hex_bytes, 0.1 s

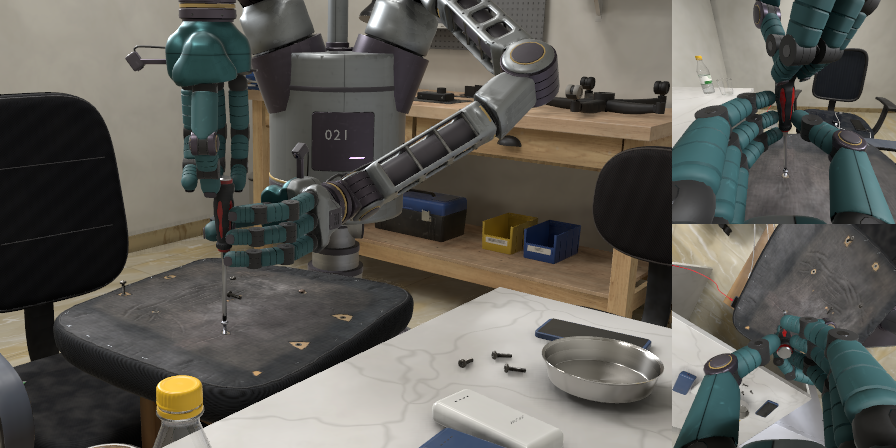R -187 238 1228, 0 100 0, -1 0 100, 16, tips 0 -21 231, 37 7 232, 0 23 234, -37 19 234. L -162 331 1238, -60 1 -80, -80 0 60, 19, tips 0 26 232, 37 -26 234, 0 -20 235, -37 -14 234. Camera 461, 0 25 97, 100 -1 0

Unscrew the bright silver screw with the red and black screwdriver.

80A8067F3808805900EBF8007E580180080080080081A80180081A801800800800800800800FBA800800800800800800800800800800800800
